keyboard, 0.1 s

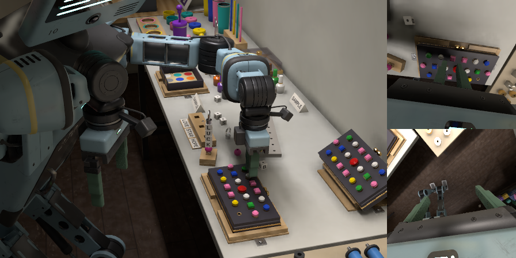R -153 567 805, 0 100 0, -23 0 -97, 110. L 141 734 1093, 0 100 0, 14 0 -99, 23. Base. Camera 827, 0 50 87, 100 0 0

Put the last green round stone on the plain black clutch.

L> d8 f1 w21 e1
